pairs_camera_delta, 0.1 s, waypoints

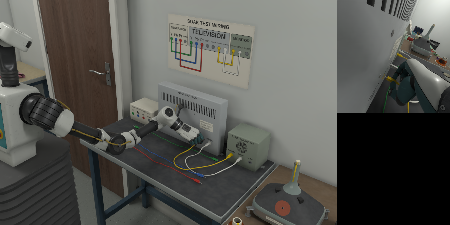R 148 159 1641, 37 75 55, 78 7 -63, 1, tips 18 35 106, 19 55 109, 7 45 62, -10 43 55, -22 42 50. Base. Camera 1703, 0 -90 -44

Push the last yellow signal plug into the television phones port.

position x=+1 y=-7 z=+1 rotation rx=+1.9 ry=+0.1 rz=-1.7 grip=-1 thumb thumb_x=+2 thumb_y=+20 thumb_z=-13 index index_x=+5 index_y=-20 index_z=-17 middle middle_x=+0 middle_y=+0 middle_z=+0 ring ring_x=+1 ring_y=+0 ring_z=+0 little little_x=+0 little_y=+0 little_z=+0 | base forward=+0 left=+0 turn_left=+0.0
